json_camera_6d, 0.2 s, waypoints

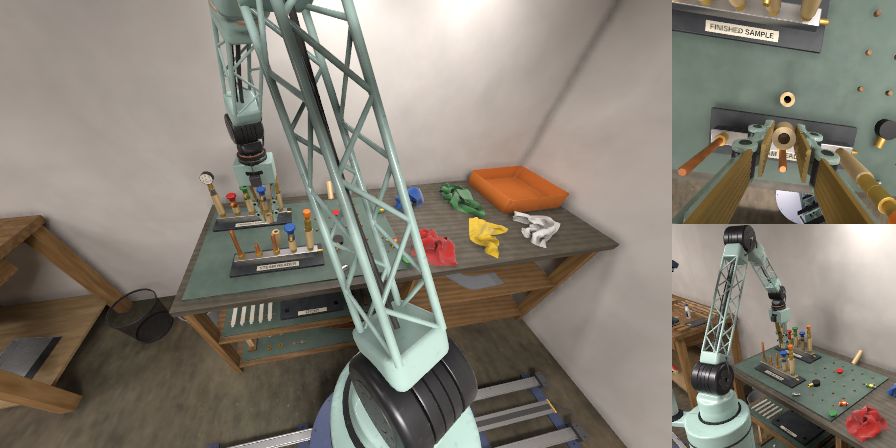R -264 -34 882, 1 74 68, 99 -12 12, 30. Base. Head -45 41. Camera 766, 0 -75 -66
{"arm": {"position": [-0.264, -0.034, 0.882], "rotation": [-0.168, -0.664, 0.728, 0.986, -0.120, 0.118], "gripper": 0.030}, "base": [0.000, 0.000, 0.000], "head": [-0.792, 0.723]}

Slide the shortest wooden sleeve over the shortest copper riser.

{"arm": {"position": [-0.290, -0.005, 0.854], "rotation": [-0.160, -0.654, 0.740, 0.987, -0.105, 0.120], "gripper": 0.000}, "base": [0.000, 0.000, 0.000], "head": [-0.791, 0.723]}
